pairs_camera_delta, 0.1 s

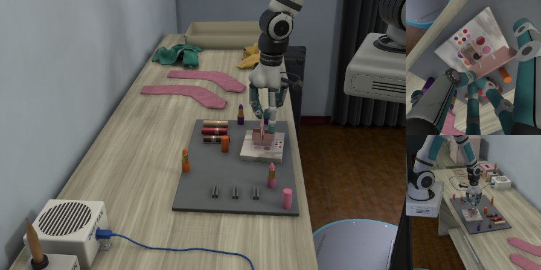R 171 -62 1204, -5 87 49, -98 -15 16, 0, tips 0 -6 145, 89 -29 145, 6 7 148, -6 7 148, -97 -31 142. Camera 1435, -3 -88 -48

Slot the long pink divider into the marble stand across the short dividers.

position x=+9 y=-5 z=+18 rotation rx=+0.6 ry=+0.2 rz=+0.4 grip=-1 thumb thumb_x=+0 thumb_y=+14 thumb_z=-9 index index_x=-1 index_y=+0 index_z=+0 middle middle_x=-11 middle_y=-15 middle_z=-11 ring ring_x=+10 ring_y=-13 ring_z=-10 little little_x=-2 little_y=-1 little_z=-2
